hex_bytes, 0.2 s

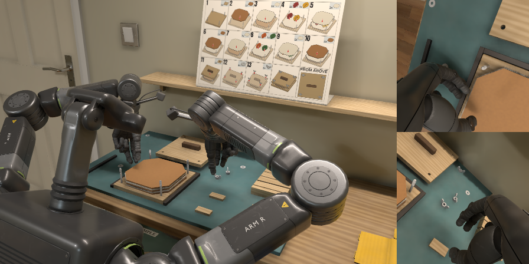R 47 464 870, 0 100 -1, 39 1 92, 35, tips 15 22 125, 24 72 126, 6 71 125, -10 40 66, -21 39 59. L -199 502 994, 19 82 -54, 45 -56 -70, 36, tips 15 -21 124, 24 -72 125, 7 -72 125, -10 -40 64, -21 -39 58. Base. Camera 578, 0 39 92, 100 1 0

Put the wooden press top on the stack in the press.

9AFA008407FE7F8840A488008008008008008008008008008008008008008008007D47D47CC80A7F67F29F780080080080080080080080080080180A8177F880181A800800800
